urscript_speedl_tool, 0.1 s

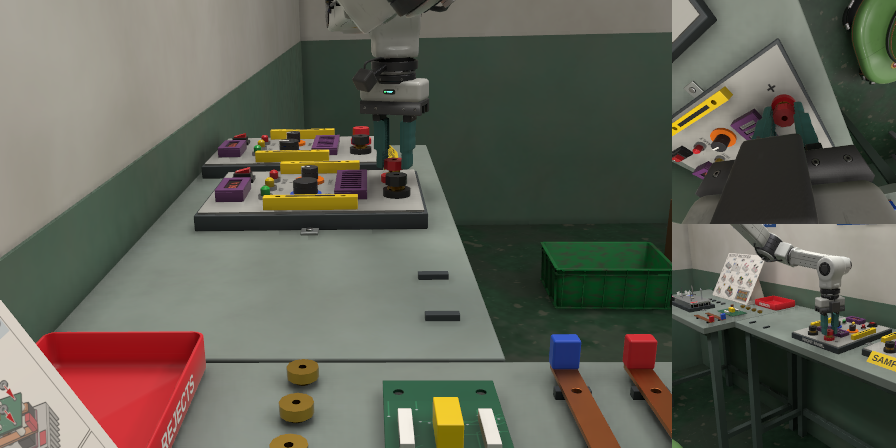R 85 250 1113, 0 100 0, 92 0 -39, 29. Base. Camera 310, -1 30 95, 100 3 0

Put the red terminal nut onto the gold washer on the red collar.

speedl(in_tool([0.000, 0.000, 0.000, 0.00, 0.01, 2.11]), a=5)
rq_move(187)
set_base([0.000, 0.000, 0.00])
